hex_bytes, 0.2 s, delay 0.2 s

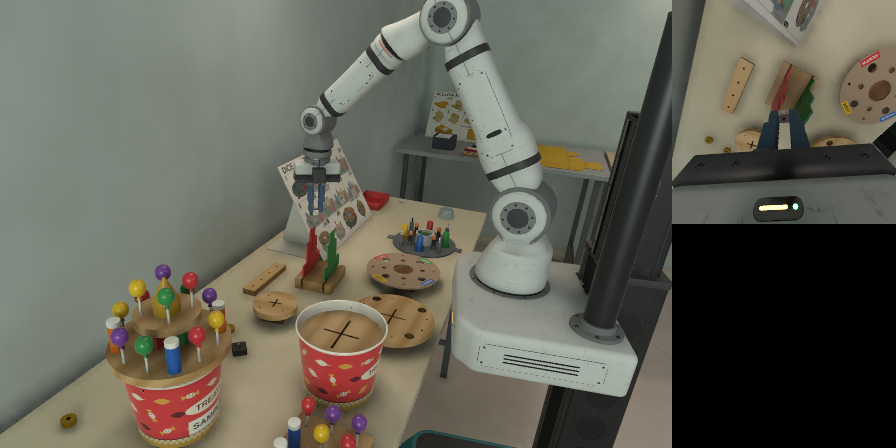R -35 436 1144, -1 100 0, 98 1 19, 13. Base. Camera 642, 1 39 92, 100 -4 0

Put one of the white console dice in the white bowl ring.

96EA538017FB7FA8F2FFC800800800
